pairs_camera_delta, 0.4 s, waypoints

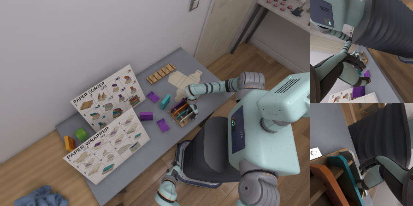R 233 85 1136, -41 58 71, 70 69 -17, 23, tips 12 21 104, 20 57 105, 5 57 105. L 83 334 857, -22 9 97, -72 66 -22, 26, tips 13 -20 104, 20 -58 106, 6 -59 105. Base. Camera 1107, 1 -45 -89

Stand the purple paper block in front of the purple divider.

R: position x=+2 y=-2 z=-10 rotation rx=+4.5 ry=-3.3 rz=+1.7 grip=+1 thumb thumb_x=+0 thumb_y=+0 thumb_z=+0 index index_x=+0 index_y=+0 index_z=+0 middle middle_x=+0 middle_y=-1 middle_z=+0 | L: position x=+0 y=+0 z=+0 rotation rx=-0.1 ry=+0.0 rz=+0.0 grip=+1 thumb thumb_x=+0 thumb_y=+1 thumb_z=+0 middle middle_x=+0 middle_y=+0 middle_z=+0 | base forward=+0 left=+0 turn_left=+0.0
